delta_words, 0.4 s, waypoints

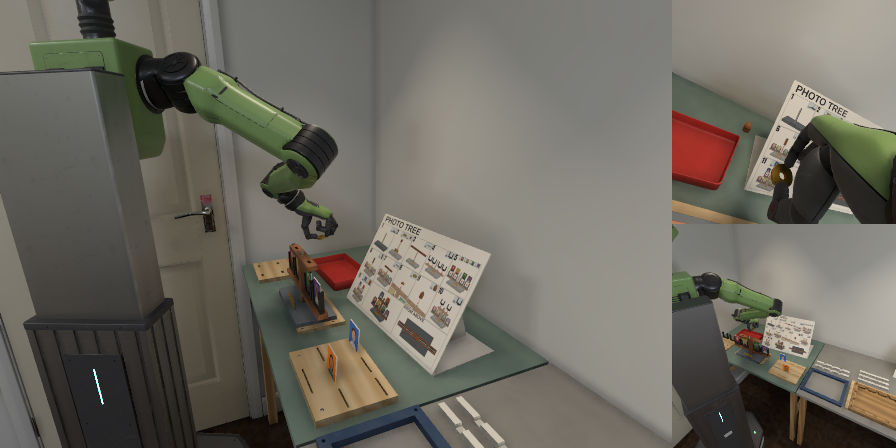R -54 344 1029, 9 99 7, 98 -10 15, 12, tips 18 28 107, 17 64 108, 6 45 62, -10 43 56. Base. Camera 558, -1 28 96, 100 3 0

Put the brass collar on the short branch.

R left 51 down 16 near 30 tipnear 1 cw 6 tipleft 7 close 12t500509496i502489494m500500500r500500500 B500500500
